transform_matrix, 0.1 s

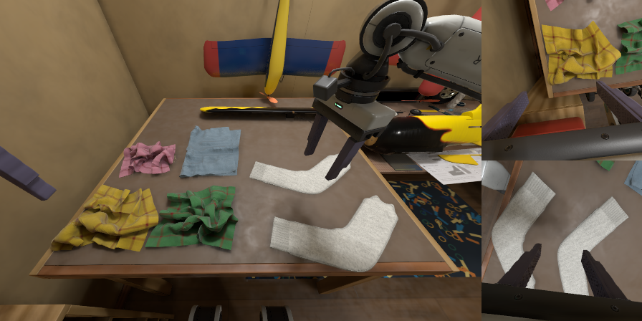R 431 -196 942, 1 0 -100, 95 31 1, 76. L 316 427 981, 0 0 -100, 0 -100 0, 128. Base. Head 0 45. Camera 151 0 1227, 71 0 -71, 0 -100 0
right matrix: -0.312 0.950 0.008 0.431 0.950 0.312 0.000 -0.196 -0.003 0.008 -1.000 0.942; gripper: 0.076
left matrix: 1.000 0.001 0.001 0.316 0.001 -1.000 -0.001 0.427 0.001 0.001 -1.000 0.981; gripper: 0.128
base: 0.000 0.000 0.000
head: 0.002 0.786

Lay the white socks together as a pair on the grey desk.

right matrix: -0.176 0.984 0.008 0.430 0.984 0.176 -0.002 -0.224 -0.003 0.008 -1.000 0.939; gripper: 0.074
head: 0.005 0.785
